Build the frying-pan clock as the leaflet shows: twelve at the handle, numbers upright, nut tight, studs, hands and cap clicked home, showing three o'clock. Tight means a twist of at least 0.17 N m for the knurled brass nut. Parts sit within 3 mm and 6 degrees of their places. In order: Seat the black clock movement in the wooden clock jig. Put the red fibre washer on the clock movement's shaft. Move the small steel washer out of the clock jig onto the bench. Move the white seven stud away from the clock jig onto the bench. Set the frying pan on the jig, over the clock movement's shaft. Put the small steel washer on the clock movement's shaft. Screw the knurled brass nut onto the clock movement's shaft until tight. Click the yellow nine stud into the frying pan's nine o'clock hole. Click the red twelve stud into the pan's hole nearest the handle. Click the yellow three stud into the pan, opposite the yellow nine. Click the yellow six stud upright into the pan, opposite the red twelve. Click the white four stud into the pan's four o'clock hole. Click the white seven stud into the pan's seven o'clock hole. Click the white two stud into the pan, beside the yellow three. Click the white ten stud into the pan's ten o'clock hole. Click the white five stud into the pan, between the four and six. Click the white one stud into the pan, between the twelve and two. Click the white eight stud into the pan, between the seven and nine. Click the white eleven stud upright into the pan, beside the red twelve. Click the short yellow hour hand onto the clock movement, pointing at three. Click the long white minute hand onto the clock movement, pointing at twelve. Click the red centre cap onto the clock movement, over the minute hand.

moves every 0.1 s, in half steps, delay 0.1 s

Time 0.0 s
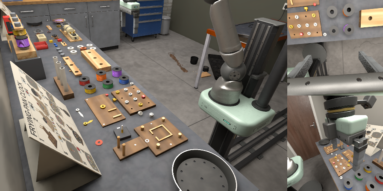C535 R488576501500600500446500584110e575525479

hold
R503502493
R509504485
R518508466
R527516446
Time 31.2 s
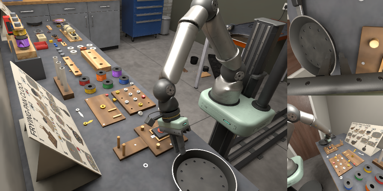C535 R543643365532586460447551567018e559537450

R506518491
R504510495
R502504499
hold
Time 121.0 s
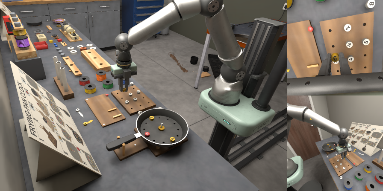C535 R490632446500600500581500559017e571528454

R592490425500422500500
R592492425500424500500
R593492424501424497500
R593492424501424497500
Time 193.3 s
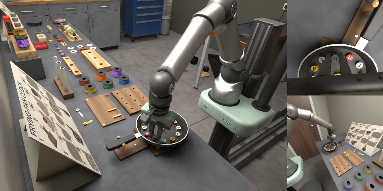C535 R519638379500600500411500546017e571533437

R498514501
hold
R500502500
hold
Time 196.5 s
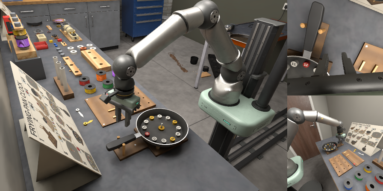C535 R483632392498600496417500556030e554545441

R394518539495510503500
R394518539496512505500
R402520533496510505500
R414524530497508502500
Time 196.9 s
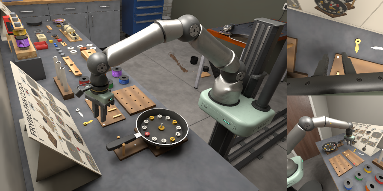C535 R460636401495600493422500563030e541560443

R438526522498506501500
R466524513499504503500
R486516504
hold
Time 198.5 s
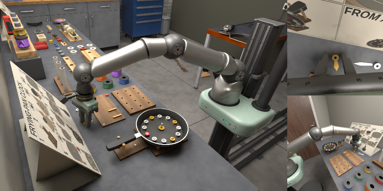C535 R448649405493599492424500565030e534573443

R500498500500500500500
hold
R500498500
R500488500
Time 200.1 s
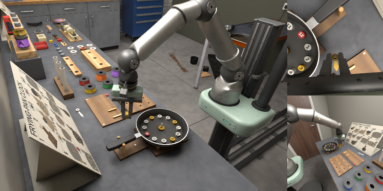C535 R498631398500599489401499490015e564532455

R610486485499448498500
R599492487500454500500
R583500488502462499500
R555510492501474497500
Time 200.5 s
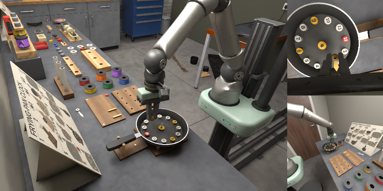C535 R521629395504599490411499454015e575525457

R528516496499486498500
R509510499
hold
hold
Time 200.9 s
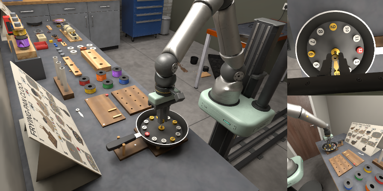C535 R527631394505599491416500445015e575525457

hold
R499502498502502499500
R499506498503504501500
R499512498
R500514500
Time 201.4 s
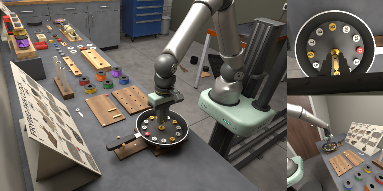C535 R527632394505600492415500447015e574526456

R500510500
hold
hold
hold
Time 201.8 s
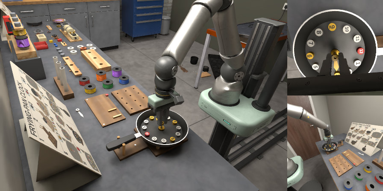C535 R527634394505600492415500447015e574526456

R498506501
R498514501
R498522501
R500524500
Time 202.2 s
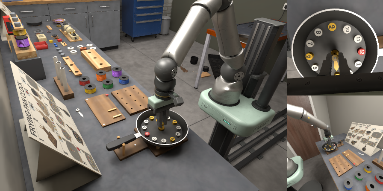C535 R527636394505600492415500447015e572527456

R500522500
R498518501
R498518501
R498516501
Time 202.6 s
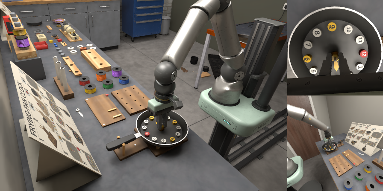C535 R527638394505600491415500447015e571528455

R498512501
R498506501
R498502501
R500498500
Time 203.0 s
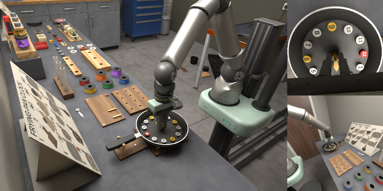C535 R527638394505600492415500447015e571528455

hold
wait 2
R498496501500500500510
R498496501500500500503
R500498500500500500505
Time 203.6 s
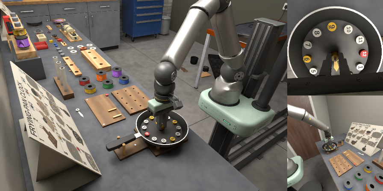C535 R527638394505600492415500447025e572527455

hold
R500494500
R501482502
R497470502
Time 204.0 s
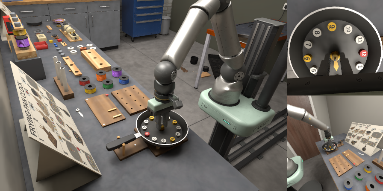C535 R527637394505600492415500447022e573527456

R491458504
R471462510504496502508
R441482520508492504500
R415502527509488506500
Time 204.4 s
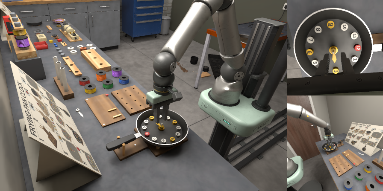C535 R522629396504600494416500445030e573527457

R402512533510486508500
R394514536510486508500
R393514537511488509500
R393514537511488509500
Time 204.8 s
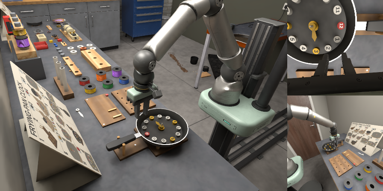C535 R500631403499600501422500437030e561535456

R396514535511486509500
R394514536509486511500
R394512536509486511500
R394514536509486511500
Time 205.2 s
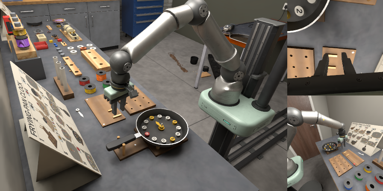C535 R477634412492599509429501429030e549545455

R393514535509486513500
R394514536509486513500
R393514535508486512500
R399514533508486512500
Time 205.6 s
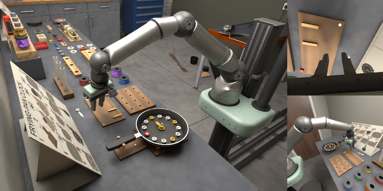C535 R453637420483597515437501422030e539560453

R413514529508488512500
R434512520504492509500
R457512511502494506500
R478508507
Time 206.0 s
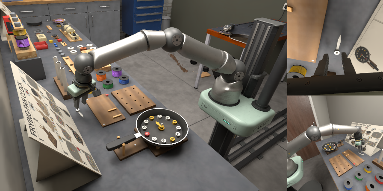C535 R436640426476596517443501418030e533572451

hold
R499502498501500502500
hold
hold
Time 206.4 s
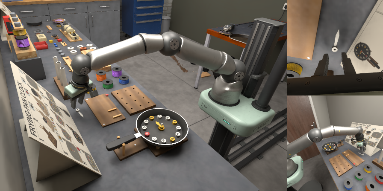C535 R434641427474595518444500417030e532573451

hold
R501514502500500500494
R499528503
R499534503
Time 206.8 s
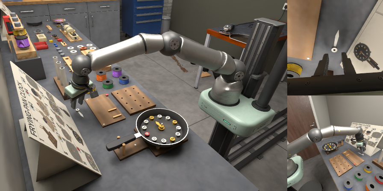C535 R435642427474595518444500417026e532573451

R500530500
R500518500
R500508500
hold
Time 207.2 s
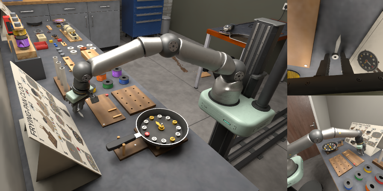C535 R434648427474595518444500417024e531575451

R500500500500502500497
hold
R502500499500500500497
hold
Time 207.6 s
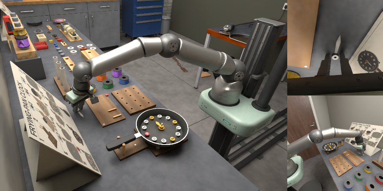C535 R434648427475595518443500418018e531575451

R500500500500500500497
hold
R500500500500500500492
R500500500500500500492
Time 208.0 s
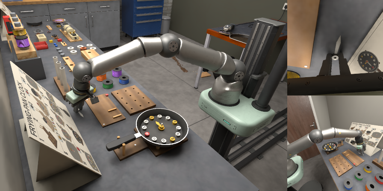C535 R435648427474595518443500418015e531575451

R500498500500500500493
R500488500
R503474498500502500500
R525462491500512500500
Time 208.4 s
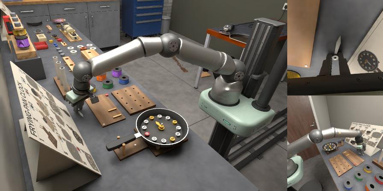C535 R435647427475595518443500418015e532574451

R550456481500526500500
R581462473500542500500
R602474466499554498500
R612480462499558498500e544438480
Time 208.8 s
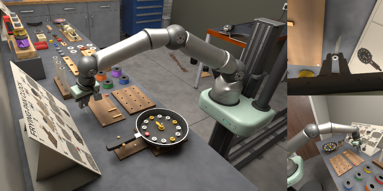C535 R448638422479595523425500434015e540559447

R611484460501560497500
R612484462501560497500
R615484460502560499500
R613484461500560500500
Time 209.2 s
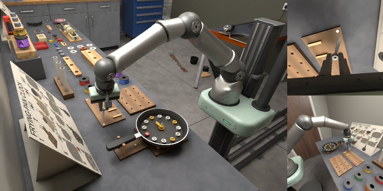C535 R473634414491595530404499474015e551548442

R612484459499560498500
R613482461501560497500
R612484459501560497500
R612484459499560498500
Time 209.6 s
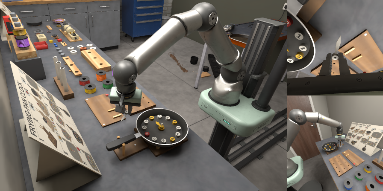C535 R498631405505595531402499519015e561539439

R611484460499558498500
R603490463499554498500
R587498469501546497500
R558508479501532497500
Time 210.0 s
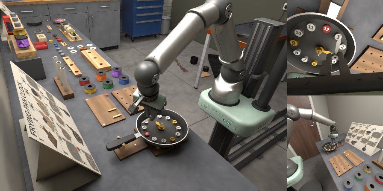C535 R521628396517595525418499558015e571533438

R528516488499516498500
R511512495
R503504498500502500500
hold
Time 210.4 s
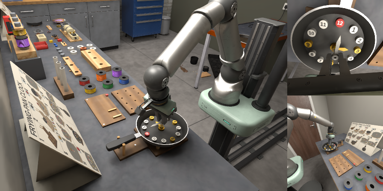C535 R527630394521595523425500567015e572533437

hold
R497502499500496500500
R496504498
R499504498500498500500
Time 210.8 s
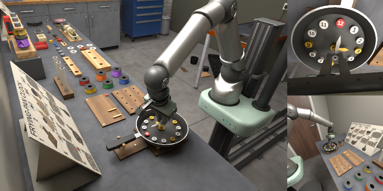C535 R527631394521595524425500566015e571533437

hold
R500508500
R500514500
R500510500
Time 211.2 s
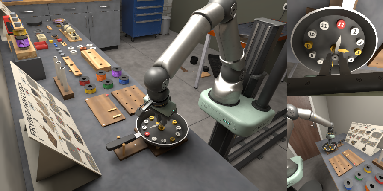C535 R527632394521595524424500566015e571534436

R500504500
hold
hold
R500508500
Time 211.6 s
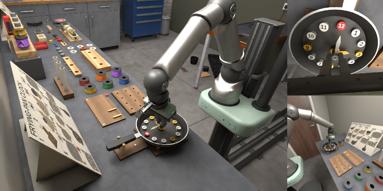C535 R527633394520595524424500566015e571534436

R500518500
R500522500
R500520500
R500520500
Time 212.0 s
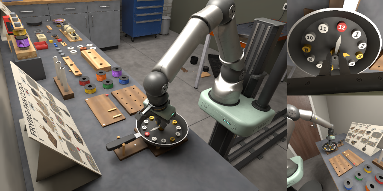C535 R527635394520595524424500566015e570535435

hold
R500512500
R500508500
R500502500
R502498499
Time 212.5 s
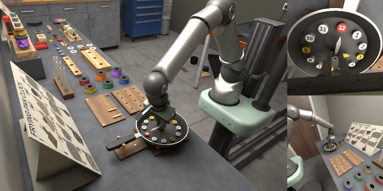C535 R527636394521595524424500566015e570535435

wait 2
R500498500
hold
R500498500500500500510
R500498500500498500503
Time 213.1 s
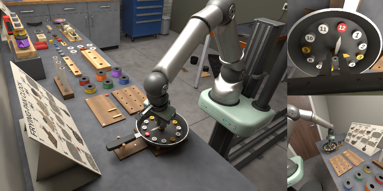C535 R527636394520595524425500566015e570534436

hold
hold
R500500500500500500504
hold
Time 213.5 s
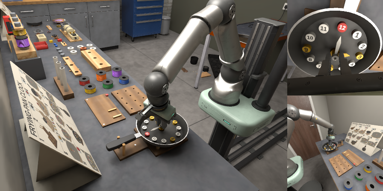C535 R527635394520595524424500565019e570534436

R500494500
R500484500
R491472508498500501506
R477462523497500502500
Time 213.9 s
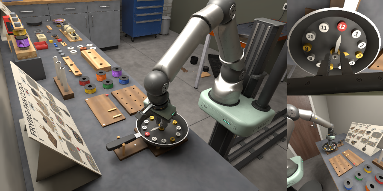C535 R527633394520595524424500565028e571533437

R457468543495500503500
R437488561493502504500
R424506574493502507500
R423516575491500508500
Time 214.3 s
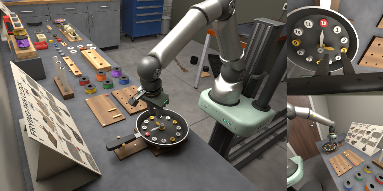C535 R516628405517597519424500566028e570531444

R423518575491498508500
R421518576493500507500
R421518576493500507500
R421518576491500508500
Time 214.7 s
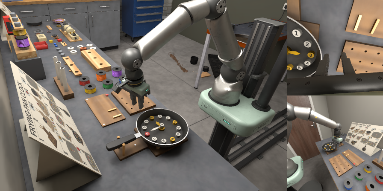C535 R498632422512598513424500565028e563534451

R422518578491500508500
R424518577491500508500
R423518575491500508500
R422518573491500508500
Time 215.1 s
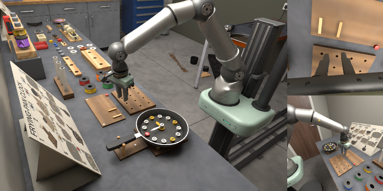C535 R481636439506600506424501565028e555539459

R427518570493500507500
R435518562494500506500
R453516545494500506500
R471514529
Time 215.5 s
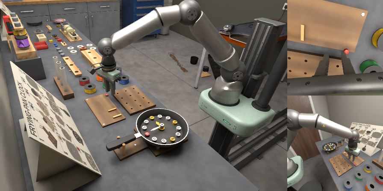C535 R466640454502600501424501565028e547546466

R486510514499500503500
hold
hold
hold
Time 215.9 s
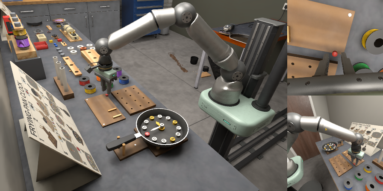C535 R463642457500600500424500565028e546548467

hold
R500510500
R502520499
R502524499
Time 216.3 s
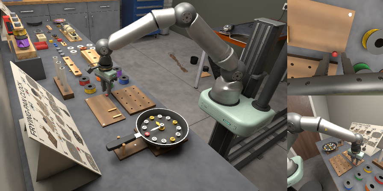C535 R463643457500600500424500565028e546548467

R500520500
R500514500
hold
hold
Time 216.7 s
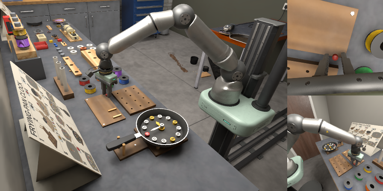C535 R463647457500600500424500565028e545549467

R500500500500500500472
hold
hold
hold
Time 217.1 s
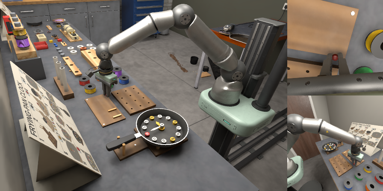C535 R463647457500600500424500565013e545549467

R500498500
R500488500
R501476497
R514464486
R532460469
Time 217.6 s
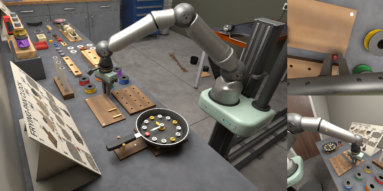C535 R464643456500600500424500565013e545548467

R552464449e542458487
R568474433
R577482425
R578484422
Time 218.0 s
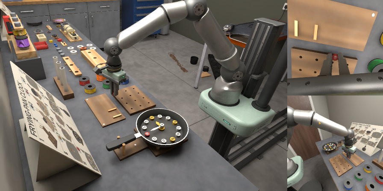C535 R476636444499600500424500565013e554539464

R579486424
R579486424
R581486423
R578486422
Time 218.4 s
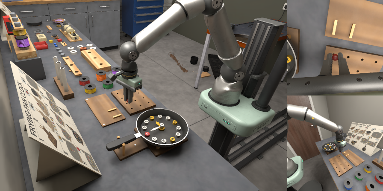C535 R496633424499600500424500565013e569529456

R578484422
R579484424
R579486424
R577488425
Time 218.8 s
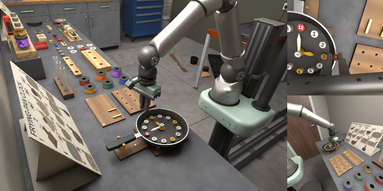C535 R512630409499600500424499565013e576526452

R570494432
R556500444
R536510464
R518516481
